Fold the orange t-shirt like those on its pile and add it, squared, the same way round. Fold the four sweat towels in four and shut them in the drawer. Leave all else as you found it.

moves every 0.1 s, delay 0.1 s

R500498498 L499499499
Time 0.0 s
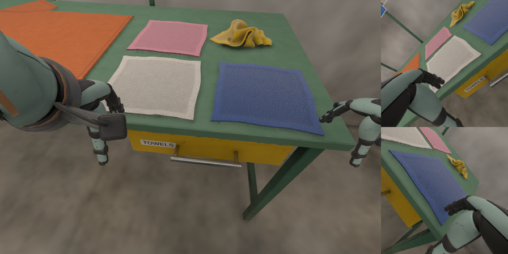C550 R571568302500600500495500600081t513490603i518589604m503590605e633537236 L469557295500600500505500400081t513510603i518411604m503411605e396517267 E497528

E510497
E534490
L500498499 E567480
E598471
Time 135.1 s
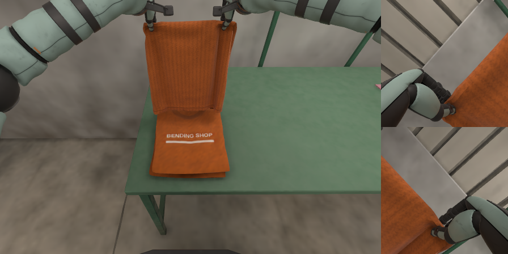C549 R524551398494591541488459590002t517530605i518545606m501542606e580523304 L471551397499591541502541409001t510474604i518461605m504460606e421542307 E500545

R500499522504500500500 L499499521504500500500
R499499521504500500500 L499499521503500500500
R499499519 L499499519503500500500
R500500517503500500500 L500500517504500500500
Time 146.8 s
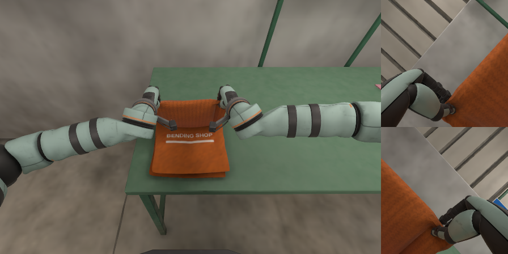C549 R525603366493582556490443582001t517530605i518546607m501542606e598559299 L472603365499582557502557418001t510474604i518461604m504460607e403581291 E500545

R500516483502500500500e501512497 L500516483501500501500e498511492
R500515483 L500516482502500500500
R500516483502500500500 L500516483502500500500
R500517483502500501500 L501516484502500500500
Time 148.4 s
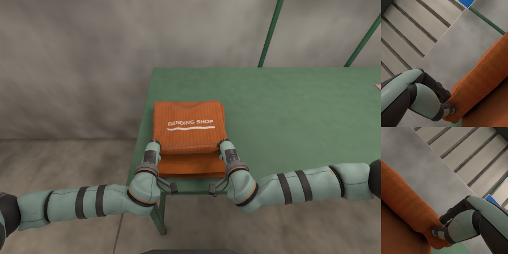C549 R525631340491575566491434574001t517530605i518546607m501542607e600585289 L472631339499575566502566425001t510474604i518461604m504460607e401600274 E500545

R500502495 L500501495
hold
hold
L500499499
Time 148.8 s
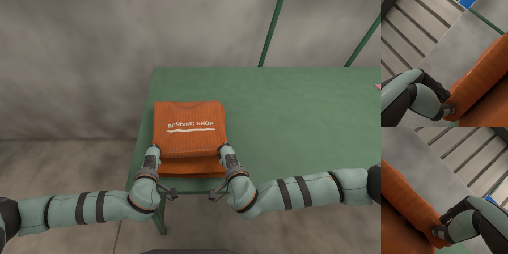C549 R525632339491575566490433574001t517530605i518546607m501542607e600586288 L472632337499574567502567426001t510474604i518461604m504460607e401601274 E500545

hold
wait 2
R500500496501500500500 L500500496501500500500
R501501494 L500502494
R500503491502500500500 L500503491502500500500
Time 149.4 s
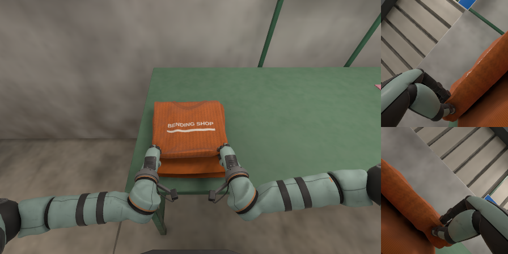C549 R525633338491574567490433573001t517530605i518546607m501542607e600587287 L472633336498574567502567426001t510474604i518461604m504460607e401601273 E500545

R500504489e499506497 L500504489502500500500
R500504488502500501500e499506497 L500504488502500500500
R500503488503500501500 L500503488502500500500
R500503489503500500500 L500503488502500500500
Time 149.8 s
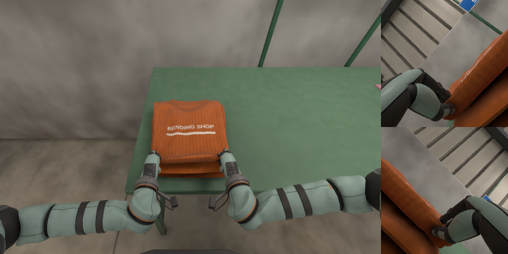C549 R525635333491572569491430571001t517530605i518546607m501543607e600590285 L472635332498572570502570428001t510474604i518461604m504459607e401604270 E500545

R500503489502500500500 L500503488503500500500e500503496
R501502490502500500500 L500502490
R501501492 L500501493501500500500
R500501495
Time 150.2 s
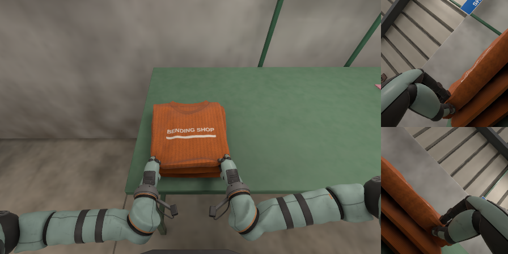C549 R525636329491570571491428569001t517530605i518546607m501543607e600592283 L472636328498570572502572430001t510474604i518461604m504459607e401605268 E500545

L500500498
hold
R500498499
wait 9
Rt500531485i497477489 Lt506468486i497518489m501512492
Rt498520492i499487494m503495496 Lt504478492i498508496m500504496
Rt496500498i500504499m501509499 Lt503497499i500490501m500489500
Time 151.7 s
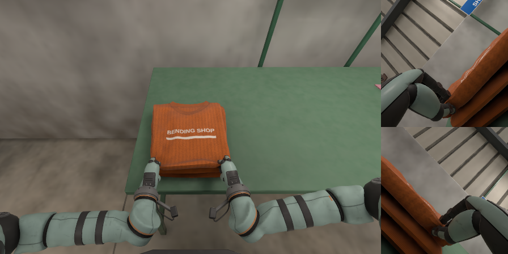C549 R525636329491570571491428569002t517530605i518546607m501543607e600592283 L472636328498570572502572430001t510473604i518461605m503459607e401605268 E500545

Rt495487500i499514500m502517499 Lt503510500i500482501m500483499
Rt495485500i499516500 Lt503513500i502481500m500484499
Rt496484500i499516498m502514499 Lt501514500i502481499m500485498
Rt499493499i499507498m501507499 Lt500506500i501490499m500492499
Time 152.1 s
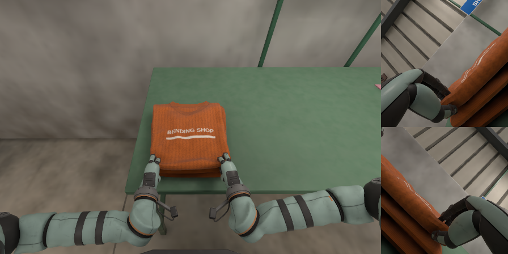C549 R525636329491570571491428569026t513520605i518559607m503558606e600592283 L472636328498570572502572430025t513480604i517443605m503443605e401605268 E500545

Rt500498500i500501499m500503500 Lt500504500i500497500m500496500
hold
Rt500501500
Rt500501500 Lm500501500
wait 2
Lt499501501
hold
